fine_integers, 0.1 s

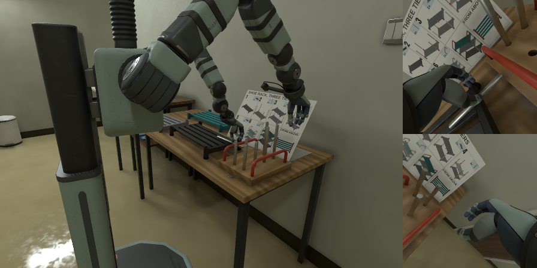R 590 -149 928, -1 0 -100, 98 18 -1, 28, tips 12 19 104, 20 59 105, 5 60 105, -8 34 55. L 540 137 771, 0 -1 -100, -98 -20 0, 28, tips 13 -18 104, 20 -59 105, 5 -59 105, -9 -34 55. Base. Camera -30 -703 1147, 39 86 -33, 91 -41 1
59028,-14868,92804,-20115,-24057,106,2810,1210,1874,10419,1961,5912,10515,522,5977,10490,-826,3367,5529,54017,13713,77115,24318,-19778,115,2828,1289,-1847,10409,1975,-5944,10516,537,-5927,10482,-853,-3372,5531,0,0,0

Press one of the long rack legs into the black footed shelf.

58998,-14876,92832,-20122,-24065,114,2826,1217,1853,10420,1960,5931,10519,511,5906,10494,-834,3364,5482,53977,13710,76537,24394,-19666,100,2782,1299,-1885,10378,1972,-5951,10514,539,-5936,10466,-851,-3372,5541,-2,24,1
